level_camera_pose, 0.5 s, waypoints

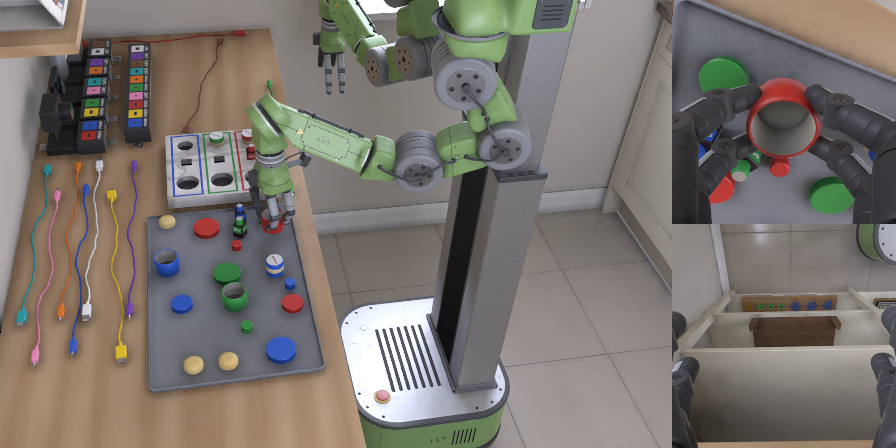R 17 1161 1960, 0 100 0, 17 0 -98, 126, tips 18 -74 147, 18 74 147, -18 74 147, -18 -74 147. L -105 1095 1264, 0 100 0, 49 0 -87, 27, tips 19 20 146, 18 -22 146, -18 -23 146, -18 22 146. Base. Camera 1157, 2 66 75, 100 -3 0
R504790740500600500517500402126t500500500i500500500m500500500r500500500 L474774566500600500549500413027t500500500i500500500m500500500r500500500 B500500500

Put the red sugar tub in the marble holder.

L466771591501600500535500406012t500485494i500523491m500522492r500479492
